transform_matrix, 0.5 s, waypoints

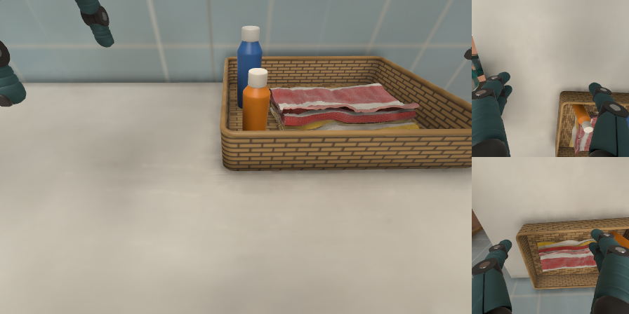R 387 -301 201, 15 0 -99, -1 100 0, 125, tips 0 -72 145, 12 71 146, -12 71 147. L 379 149 203, -1 1 -100, 100 0 -1, 125, tips 0 71 146, 12 -70 147, -12 -71 147. Base. Head 0 42. Camera 192 0 248, 74 0 -67, 0 -100 0
right matrix: -0.989 -0.005 0.146 0.387 -0.005 1.000 0.004 -0.301 -0.146 0.003 -0.989 0.201; gripper: 0.125; thumb: 0.000 -0.072 0.145; index: 0.012 0.071 0.146; middle: -0.012 0.071 0.147
left matrix: 0.005 1.000 -0.013 0.379 1.000 -0.004 0.015 0.149 0.015 -0.013 -1.000 0.203; gripper: 0.125; thumb: 0.000 0.071 0.146; index: 0.012 -0.070 0.147; middle: -0.012 -0.071 0.147
base: 0.000 0.000 0.000
head: 0.000 0.735

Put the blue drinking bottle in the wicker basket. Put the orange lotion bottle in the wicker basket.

done
